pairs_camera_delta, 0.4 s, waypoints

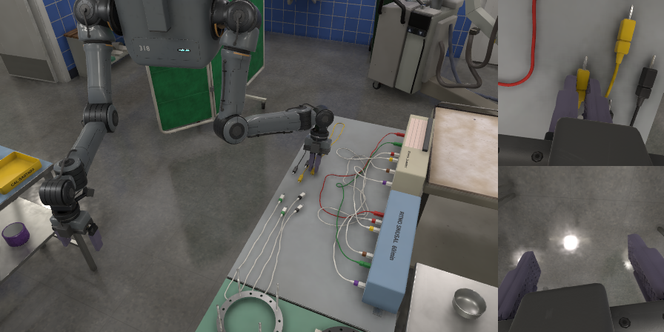R -495 228 1142, 3 76 65, -98 -10 17, 94. L 251 8 1492, -8 91 40, -92 -22 32, 11. Base. Camera 996, -3 -76 -65

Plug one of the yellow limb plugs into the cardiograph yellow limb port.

R: position x=+0 y=+0 z=+0 | L: position x=+20 y=-35 z=-15 rotation rx=-0.4 ry=-9.9 rz=-8.5 grip=-11 | base forward=+0 left=+0 turn_left=+0.0
